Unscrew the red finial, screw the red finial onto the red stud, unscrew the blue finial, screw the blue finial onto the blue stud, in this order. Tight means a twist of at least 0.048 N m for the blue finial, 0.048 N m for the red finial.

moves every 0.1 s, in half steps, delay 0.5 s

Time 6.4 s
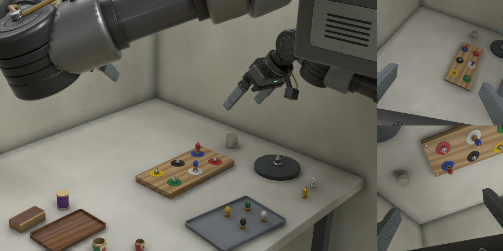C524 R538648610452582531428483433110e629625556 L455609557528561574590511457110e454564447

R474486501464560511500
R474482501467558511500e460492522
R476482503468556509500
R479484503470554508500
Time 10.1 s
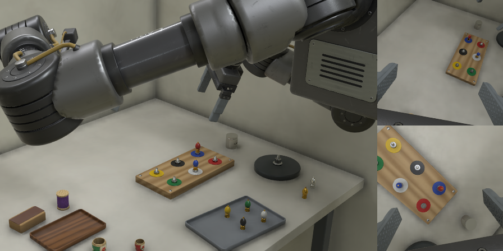C524 R517653613468593518477474594110e600636579 L455628557528561574590511457110e454583447

hold
hold
hold
R492514509495502491460
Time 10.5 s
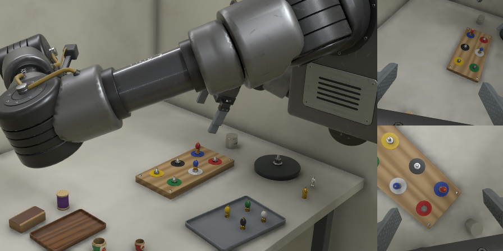C524 R517659613468593518477474594110e599643580 L454634557528561574590511457110e454589447

R485530519488504481460
R480546526484506476460
R480556529486506478460 L500502500
R486558523486506478460
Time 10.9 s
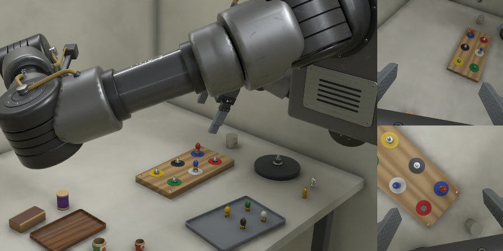C524 R517658613468593518477474594110e599642580 L455633557528561574590511457110e454589447

R492552515487506477468
R500544506487506477500
R503534500487506479500
R501518499492504488500
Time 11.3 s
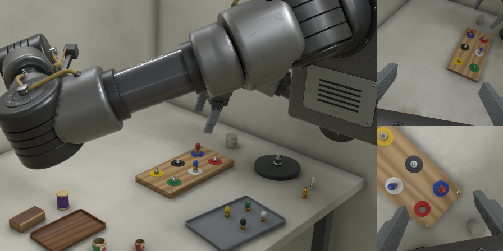C524 R514665617480597511477484596073e590638581 L455633557528561574590511457110e454589447

hold
hold
hold
hold
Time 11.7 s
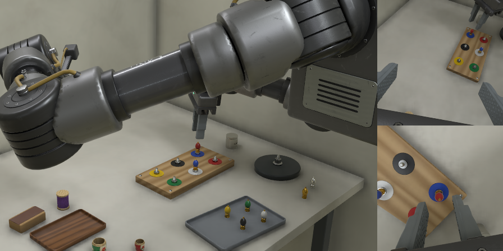C524 R513675619495600503479496598034e583634583 L455633557528561574590511457110e454589447

R501514501
R501528501
R501536499
R500532500
